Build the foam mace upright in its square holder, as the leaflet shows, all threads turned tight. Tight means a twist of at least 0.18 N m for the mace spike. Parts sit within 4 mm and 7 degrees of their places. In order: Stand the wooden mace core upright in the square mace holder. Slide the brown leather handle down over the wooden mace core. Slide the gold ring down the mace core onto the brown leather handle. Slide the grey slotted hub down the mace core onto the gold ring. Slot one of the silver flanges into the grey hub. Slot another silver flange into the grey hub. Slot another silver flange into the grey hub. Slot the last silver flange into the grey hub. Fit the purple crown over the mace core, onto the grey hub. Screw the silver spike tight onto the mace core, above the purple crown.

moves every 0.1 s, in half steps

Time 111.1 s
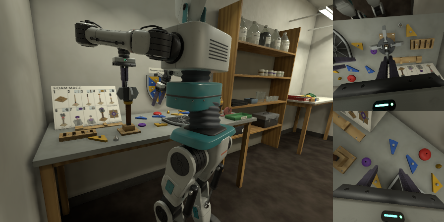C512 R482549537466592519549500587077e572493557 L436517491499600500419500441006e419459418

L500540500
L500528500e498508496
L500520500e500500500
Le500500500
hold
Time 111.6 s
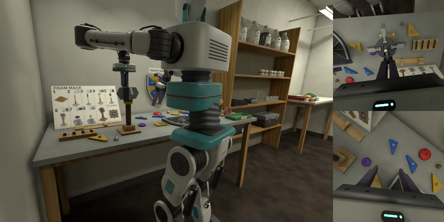C512 R482549537466592519549500587077e572493557 L436524491499600500419500441006e419461418

hold
hold
R500500500500500500497 L500502500500500500523
hold
hold
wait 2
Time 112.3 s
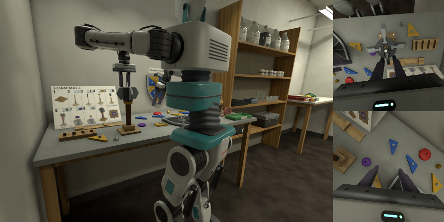C512 R482549537466592519549500587074e572493557 L436524491499600500419500441029e419461418

hold
R496506494500496500500 L500490500
R487514485500490500500 L500474500502498500500
R478526473500484502500 L498460502502490498500
R469536464500476504500 L498450502502478496500
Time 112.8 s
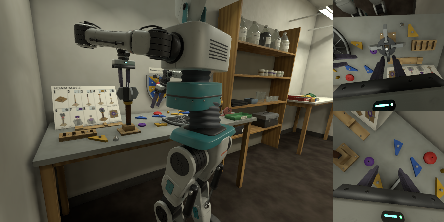C512 R478553533464592516541500591074e570495557 L436518491500600501423501437029e419460417

R465544456500470504500 L498448502502472496500
R460548451500466504500 L496452504504468494500
R458548449500466504500 L490456505504466494500
R460548451500466504500 L486464507504464494500
R465544454500468502500 L483472509504464494500e502484496
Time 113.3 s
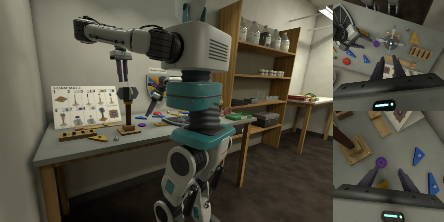C512 R468567519458591504510500600074e563502553 L434506492505600505447507416029e419455416

R469536462500474502500 L479478510504466494500
R476528470500480504500 L475486512504466494500
R482522477500484504500 L471494514504466494500
R491514485500490502500 L467502516504466494500
R496506494 L461510517504464494500
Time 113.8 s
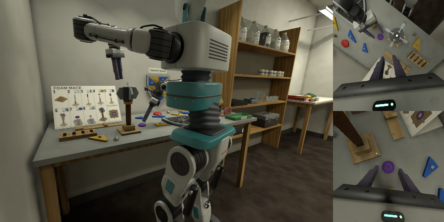C512 R463573513456590497494500600074e558505550 L426503496509599511478513403029e419454416

L457518517504464494500
L455524519504466496500
L453528521504466496500
L453532519504466494500e500508504
R500500500e496494502 L455532515504466494500e498510498
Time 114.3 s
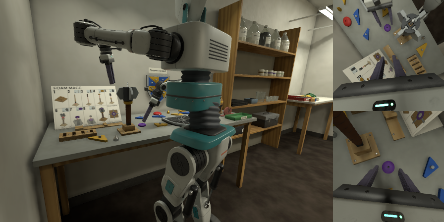C512 R462573513456590498494500600074e558505550 L413511501510598517512516402029e419458417

L459530511504466496500
L462532505504464496500
L466532500504464494500
L470530496506466494500
L473530494506466496500
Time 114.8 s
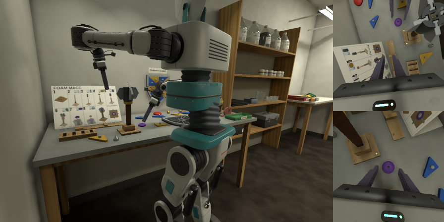C512 R462573513456590498494500600074e558504550 L403520502509597524545518413029e417463414

L475528490504466494500
L479528487504466494500
L481526483504464494500
L485526481504464494500e494508468
L484526479504466494500e495506464
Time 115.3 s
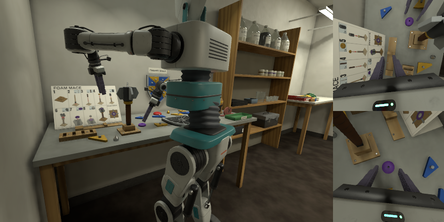C512 R462573513456590498494500600074e558504550 L398527497505595530573517434029e416467406

L488526475504466494500e495506464
L490526473504466494500
L490522471504466494500
L494524468504466494500
L496524466504466494500
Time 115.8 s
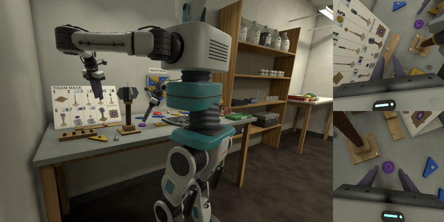C512 R462573513456590498494500600074e558505551 L395534489500594535591514462029e415469395

L495524464504466494500
L495524464502466494500
L495524464501466492500
L495522464504464494500
L497524462504464494500
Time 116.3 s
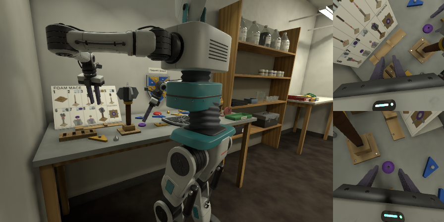C512 R462573513456590498494500600074e558505551 L394541479494593536599509495029e416472383

L497524464504466494500
L495522464504466494500
L495522464504466494500
L498522466504470494500e508498471
L498518472502474494500
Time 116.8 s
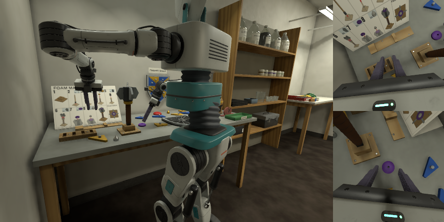C512 R462573513456590498494500600074e558504550 L393546470488592537597503524029e419473373

L496514478502478496500
L499512482502484496500
L499506488502490498500
L500502496500496500500
hold
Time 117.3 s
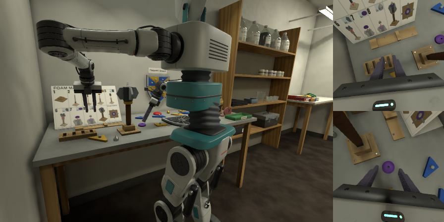C512 R462573513456590498494500600074e558504550 L393549466485592536593500537029e420474370

hold
hold
R494512498 L500500500
R486526499
R484532499
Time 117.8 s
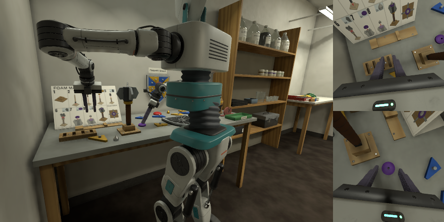C512 R461576513456590498494500600074e557506549 L393549466485592536593500536029e420474370

R484530499
R486526499
R490520499
R496510500
hold
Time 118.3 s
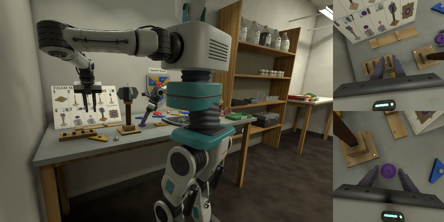C512 R458582512456590497494500600074e554509547 L393549466485592536593500536029e420474370

hold
R500500500500500500496
hold
hold
R500500500500500500496
hold
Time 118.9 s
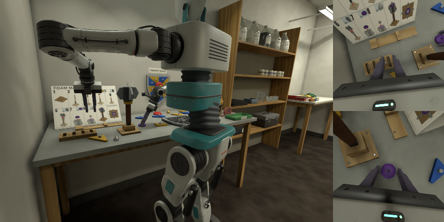C512 R458582512456590497494500600067e554509547 L393549466486592536593500536029e420474370

R500500500500500500496
hold
R500500500500500500496
hold
R500500500502500500496
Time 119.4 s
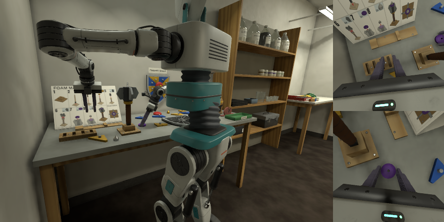C512 R458582512456590498494500600055e554509547 L393549466486592536593500536029e420474370

hold
R500500500500500500496
hold
hold
R498488500500500500496
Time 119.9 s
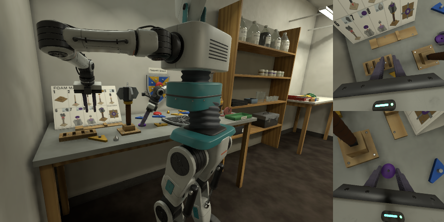C512 R458582512456590498494499600052e554509547 L393549466485592536593500536029e420474370

R498470500
R500446500500498500496
R502426500500496498500
R500408500500494498496e494452523
R498400498500494500500e491448521
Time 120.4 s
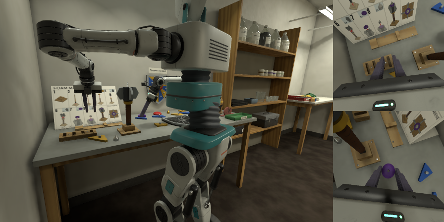C512 R458562512456590497491499600049e553501551 L393549466486592536593500536029e420474370

R500398498500494500496e493450519
R500398500500492500500
R500396498498492498496
R498396498498494498500
R495398492500494500496
